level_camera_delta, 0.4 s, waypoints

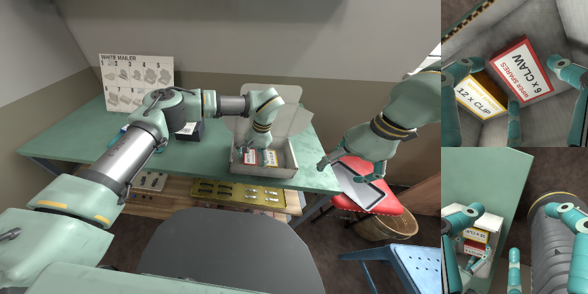R 339 342 254, 1 99 14, -37 13 -92, 89, tips 0 -52 147, 45 26 146, -45 26 147. L 135 462 386, 0 100 0, -99 0 15, 90, tips 0 56 146, 44 -26 146, -44 -26 146. Base. Head 7 46. Camera 490, 0 72 69, 100 0 0

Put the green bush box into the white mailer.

R500500500500500500501t500500500i500501500m500501500 L500478500500500500499t500497500i501499500m499499500 B500500500
